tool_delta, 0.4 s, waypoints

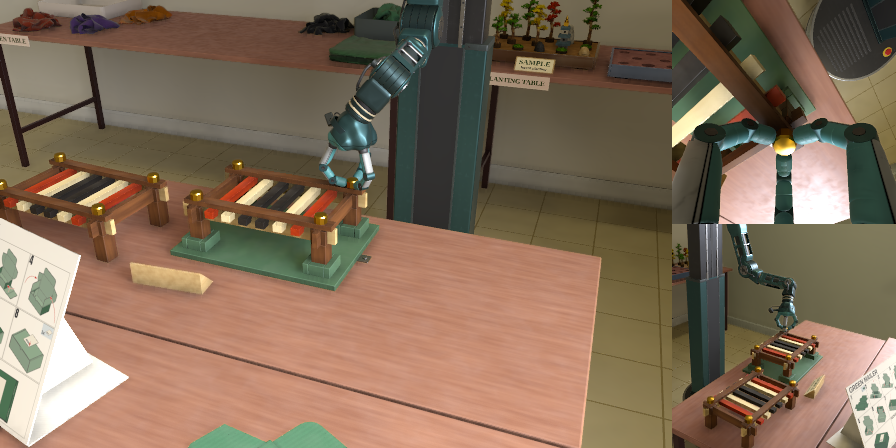R 31 600 1294, 0 100 0, 100 0 2, 23, tips 0 -19 137, 17 10 137, -18 10 137. Base. Camera 1466, 0 47 88, 100 0 0

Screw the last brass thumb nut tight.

R500500501500500571484t500504497i495498497m504498496 B500500500
